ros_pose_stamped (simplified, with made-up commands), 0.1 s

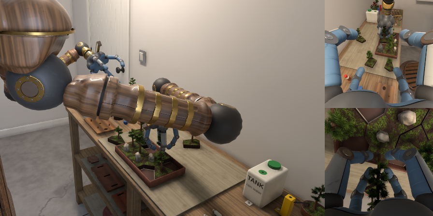R 588 -23 97, 5 -1 -100, 46 89 1, 46, tips 0 -32 178, 33 0 179, 0 33 178, -33 0 179. L 538 384 337, 22 -91 -34, -63 -40 67, 131, tips 0 76 179, 76 0 179, 0 -75 179, -76 0 179. Base. Camera -12 -808 690, 56 74 -38, 81 -58 6
right_pose: {position: {x: 0.5884, y: -0.0234, z: 0.0969}, orientation: {x: 0.237, y: 0.971, z: 0.000, w: 0.024}}
right_gripper: {position: 0.0459}
right_thumb: {thumb_x: 0.0000, thumb_y: -0.0324, thumb_z: 0.1785}
right_index: {index_x: 0.0327, index_y: 0.0004, index_z: 0.1789}
right_middle: {middle_x: -0.0005, middle_y: 0.0330, middle_z: 0.1784}
right_ring: {ring_x: -0.0327, ring_y: 0.0000, ring_z: 0.1790}
left_pose: {position: {x: 0.5381, y: 0.3845, z: 0.3368}, orientation: {x: 0.788, y: -0.221, z: 0.281, w: 0.501}}
left_gripper: {position: 0.1314}
left_thumb: {thumb_x: 0.0000, thumb_y: 0.0757, thumb_z: 0.1793}
left_index: {index_x: 0.0762, index_y: 0.0002, index_z: 0.1787}
left_middle: {middle_x: -0.0003, middle_y: -0.0753, middle_z: 0.1793}
left_ring: {ring_x: -0.0756, ring_y: -0.0001, ring_z: 0.1791}
base: {forward: 0.0000, left: 0.0000, turn_left: 0.000}

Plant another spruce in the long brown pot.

right_pose: {position: {x: 0.5890, y: -0.0246, z: 0.1002}, orientation: {x: 0.237, y: 0.971, z: 0.000, w: 0.024}}
right_gripper: {position: 0.0525}
right_thumb: {thumb_x: 0.0000, thumb_y: -0.0384, thumb_z: 0.1785}
right_index: {index_x: 0.0387, index_y: 0.0004, index_z: 0.1789}
right_middle: {middle_x: -0.0005, middle_y: 0.0390, middle_z: 0.1784}
right_ring: {ring_x: -0.0387, ring_y: 0.0000, ring_z: 0.1790}
left_pose: {position: {x: 0.5381, y: 0.3844, z: 0.3368}, orientation: {x: 0.788, y: -0.221, z: 0.281, w: 0.501}}
left_gripper: {position: 0.1319}
left_thumb: {thumb_x: 0.0000, thumb_y: 0.0759, thumb_z: 0.1793}
left_index: {index_x: 0.0755, index_y: 0.0002, index_z: 0.1795}
left_middle: {middle_x: -0.0003, middle_y: -0.0757, middle_z: 0.1793}
left_ring: {ring_x: -0.0762, ring_y: -0.0001, ring_z: 0.1790}
base: {forward: -0.0002, left: 0.0002, turn_left: 0.000}
